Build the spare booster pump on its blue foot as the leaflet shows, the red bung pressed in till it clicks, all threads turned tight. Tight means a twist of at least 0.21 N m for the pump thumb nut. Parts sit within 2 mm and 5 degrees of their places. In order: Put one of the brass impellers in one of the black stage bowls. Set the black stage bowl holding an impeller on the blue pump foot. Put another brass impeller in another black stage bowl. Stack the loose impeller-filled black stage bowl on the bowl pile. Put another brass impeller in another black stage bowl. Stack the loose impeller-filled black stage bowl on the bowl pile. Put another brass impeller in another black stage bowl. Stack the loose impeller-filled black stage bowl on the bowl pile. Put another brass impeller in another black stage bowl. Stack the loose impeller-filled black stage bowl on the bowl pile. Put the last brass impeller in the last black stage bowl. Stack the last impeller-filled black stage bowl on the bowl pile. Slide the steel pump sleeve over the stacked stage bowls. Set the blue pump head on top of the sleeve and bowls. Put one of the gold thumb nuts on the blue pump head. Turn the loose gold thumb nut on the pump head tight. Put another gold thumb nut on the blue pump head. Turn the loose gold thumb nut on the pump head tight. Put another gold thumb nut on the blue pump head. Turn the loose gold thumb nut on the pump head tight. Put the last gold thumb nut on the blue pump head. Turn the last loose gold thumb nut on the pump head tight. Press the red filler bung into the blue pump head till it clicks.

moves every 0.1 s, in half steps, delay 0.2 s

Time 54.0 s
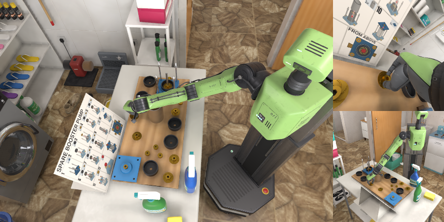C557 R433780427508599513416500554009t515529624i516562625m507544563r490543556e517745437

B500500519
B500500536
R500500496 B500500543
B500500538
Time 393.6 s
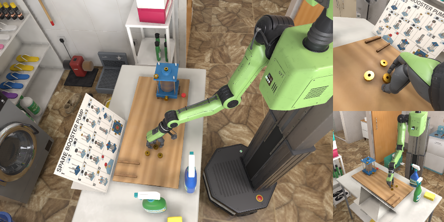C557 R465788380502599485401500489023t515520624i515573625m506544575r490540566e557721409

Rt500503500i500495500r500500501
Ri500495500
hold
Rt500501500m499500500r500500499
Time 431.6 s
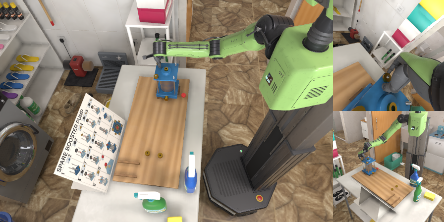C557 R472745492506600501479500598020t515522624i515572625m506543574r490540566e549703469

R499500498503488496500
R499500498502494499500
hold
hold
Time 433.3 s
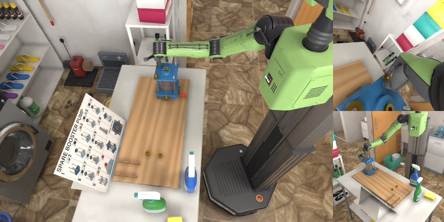C557 R472745492509600503472500596009t514530624i515564625m507543569r490540560e549703469

R508498498498530519500
R510500497499530521500t509525491m500500497
R510500497500526522500t510525491m500501498r500501499
R510500497500522522500
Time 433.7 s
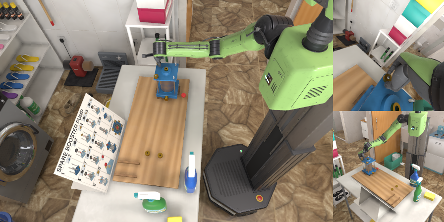C557 R471745492497600500494500600009t510530624i515565625m507544565r490541557e549703469

R510500497502514517500
R507500496501508511500t513525491m500501499r500501499
hold
R505500497
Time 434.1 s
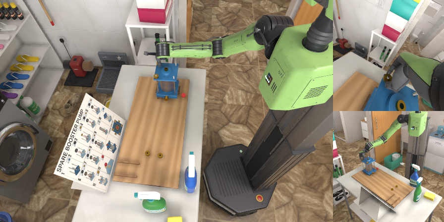C557 R472745492481598502509500600009t508531623i516565625m507544563r490542556e553704471

Rt514525491i503476491
hold
R502498499500500500500t515525491
hold
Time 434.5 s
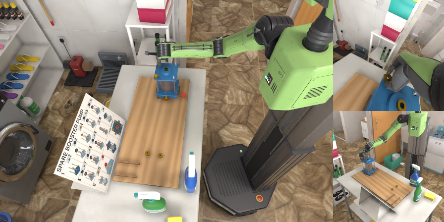C557 R472745492479598502510500599009t509531623i516565625m507545563r490543555e554704471

Rt516526490
hold
Rt514524491i503478492
Rt507511497i501490497
Rt500499500i500501500
Rt500498500i500502500
Rt500497500i499503500
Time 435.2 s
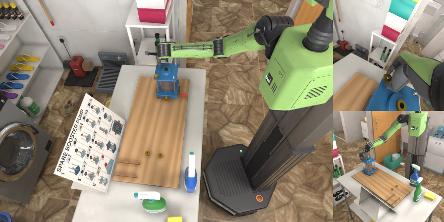C557 R472745492479598502509500600011t509530623i516566625m507545563r490543555e554704471

Rt501496500i500503500
Rt503493501i500505500m500499504r500499503
Rt504494501i499504500m500499506r500497506
Rt504496501i499501500r500497507
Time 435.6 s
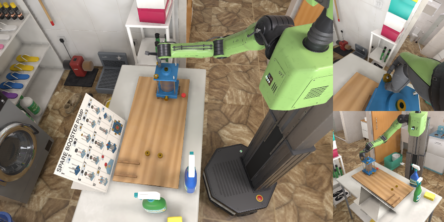C557 R472745492479598502510500600016t509526623i516569625m507545563r490543555e554704471

Rt503499500m500500506r500498506
Rt502500500m500500505r500500505
Rm500499505
Rt501500500m499500502
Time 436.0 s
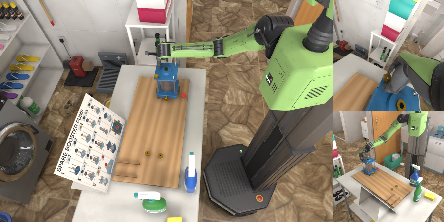C557 R472745492479598502510500599021t514522624i515572625m507544570r490539563e554704471

Rm499500502
hold
Rm500500501
R502500499500498496500
R501502497499496489500
R499502498498490483500
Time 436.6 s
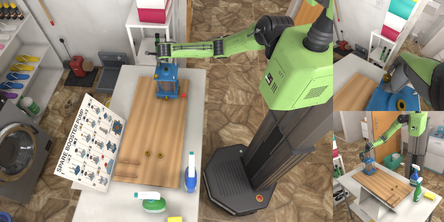C557 R472745492479598502510500599021t515522624i515572625m506544574r490540566e554704471

R496500500500482478500
R496500502500476478500
R498500501500472478500
R497500499501470479500
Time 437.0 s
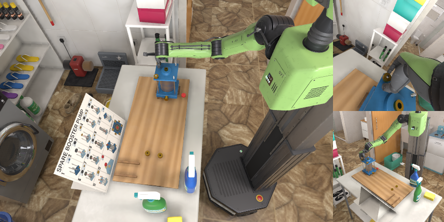C557 R472745492493600500500500600021t515522624i515572625m506544574r490540566e550703469

R497500499503468483500t500501500
R497500499503466485500
R497500499503466485500
R500502500504468487500
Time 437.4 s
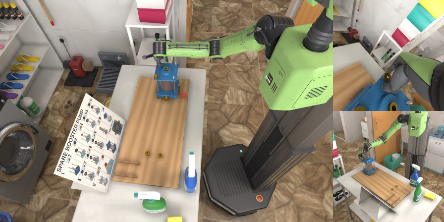C557 R472745492506600501480500598021t515522624i515572625m506544574r490540566e549703469

R499502498507468487500t499500500
R499502498507466487500
R499502498507466487500
R499502498508466489500t499499501
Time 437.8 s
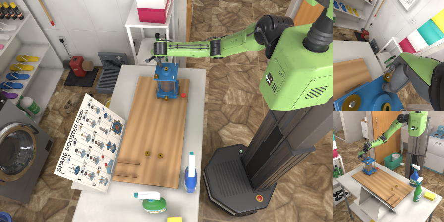C557 R472745492515599507457500590020t516523624i515572625m506544574r490540566e550703469

R499502498508466489500
R501502497508468489500
R501504497507472492500t500499500
R502504499506478495500
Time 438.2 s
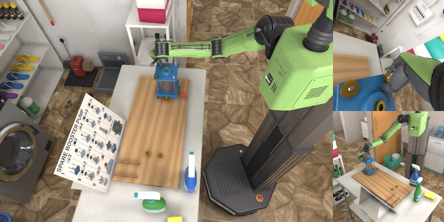C557 R472745491522596519433500574020t515523625i515572625m506544574r490540566e552703470

R502504499504486496500
R503502501502494499500
R500502500
hold
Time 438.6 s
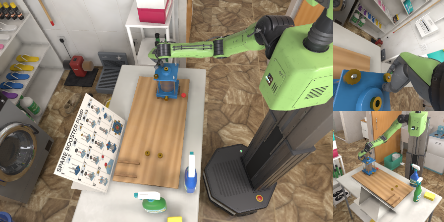C557 R472745491523594526424501564020t515523625i515572625m506544574r490540566e554704471

Rt501501500i500498500
Rt501511500i500490500
Rt501505499i500496499
Rt502514497i502488497m500500498r500500498
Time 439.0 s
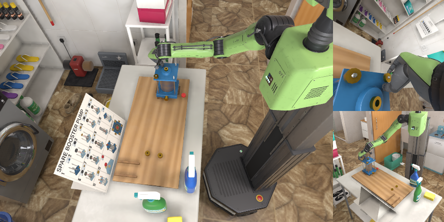C557 R472745491522594526423500564018t514523625i515569626m506544574r490540566e554704471

R501502502500500500500t503519493i503480493m500500497r500500497
Rt503524491i504475491
Rt503522492m500500497r500500497
R502500499499504503500t503523492i503475491m500500497r500500497
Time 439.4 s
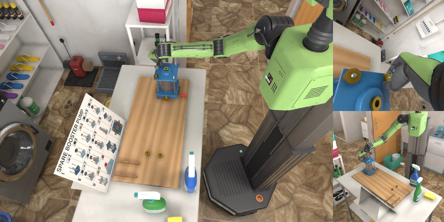C557 R472745492522594526423501564010t514530623i516566625m506544572r490540563e554704471

R500500500497510504500t503521492i502476491m500500497
R501500502494518505500t503515495i502482494m500500497r500500497
R501500502492526506500t504519494i503480493m500500497
R504500503493530508500t506522492i504478492m500500497r500501497
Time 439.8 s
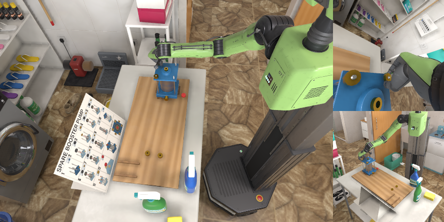C557 R471745491522595524426500567010t513530623i515566625m506544569r490540560e554704471

R504500503491530509500t507524492i504476492m500500497
R506500504493532508500m500500497
R505500502492534511500m500501498r500501499
R505502502494532510500t509525491
